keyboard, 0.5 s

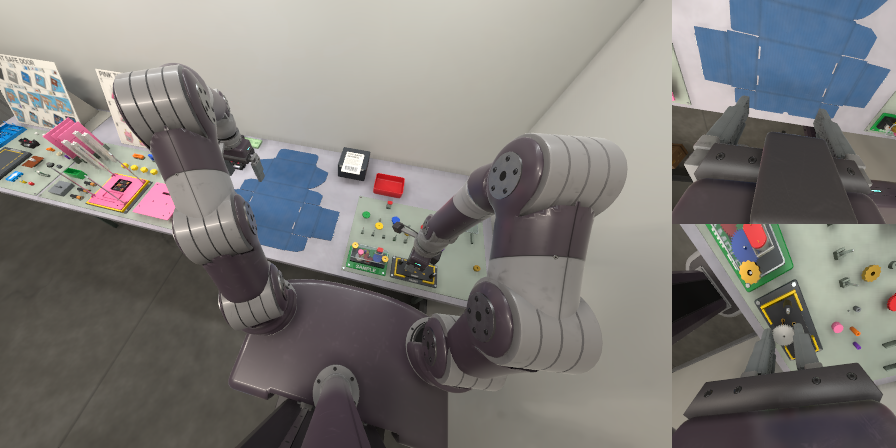R 240 674 242, 0 100 -1, 49 1 87, 28. L -288 541 495, 0 100 0, 97 0 -24, 94. Base. Camera 753, 0 87 50, 100 0 0

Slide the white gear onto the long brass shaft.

R> a1 f12 x28
